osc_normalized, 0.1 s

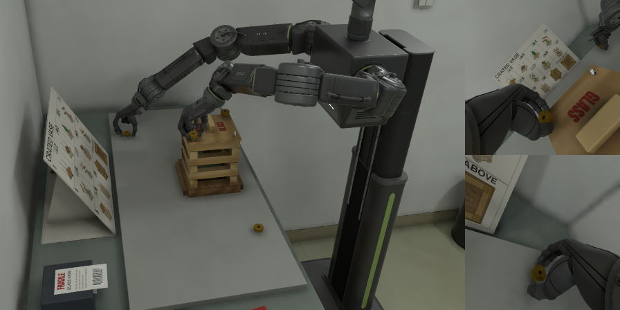R 695 -347 873, 0 0 -100, 86 -50 0, 42, tips 13 12 105, 20 67 105, 5 67 105, -8 34 55, -18 33 50. L 525 17 1059, 0 0 -100, -99 12 0, 19, tips 13 -23 104, 20 -54 105, 5 -56 105, -8 -35 47, -18 -35 43. Base. Camera 770 1274 1788, -24 -82 -53, -97 25 5

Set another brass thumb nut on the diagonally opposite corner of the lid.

[0.000, 0.000, 0.000, 0.000, 0.000, 0.000, -0.04, 0.000, 0.000, 0.000, 0.000, 0.000, 0.000, 0.000, 0.000, 0.000, 0.000, 0.000, 0.000, 0.000, 0.000, 0.000, -0.003, 0.001, 0.000, 0.003, 0.000, -0.261, 0.88, 0.000, 0.000, 0.000, 0.000, 0.000, 0.000, 0.000, 0.000, 0.000, 0.000, 0.000, 0.000, 0.000, 0.000, 0.000, 0.000, 0.000, 0.000]
